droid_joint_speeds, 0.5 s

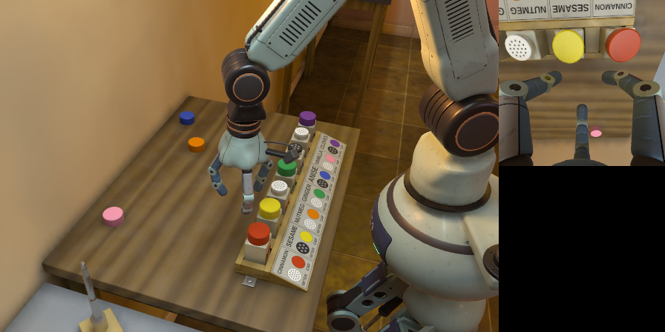R joints -10 13 123 -1 38 -32, 374 68 972, -1 0 -100, 73 68 0, 62, tips 0 -39 146, 34 20 146, -34 20 147. Torso joints 289. Base. Camera 351 750 1570, 1 -79 -61, -100 -5 4

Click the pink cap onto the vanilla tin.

[0.12, 0.52, -0.77, 0.02, 0.24, 0.16, 0.56, 0.000, 0.000, 0.000, 0.000, 0.000, 0.000, 0.000, 0.000, 0.000, 0.000, 0.000, 0.000, 0.000]
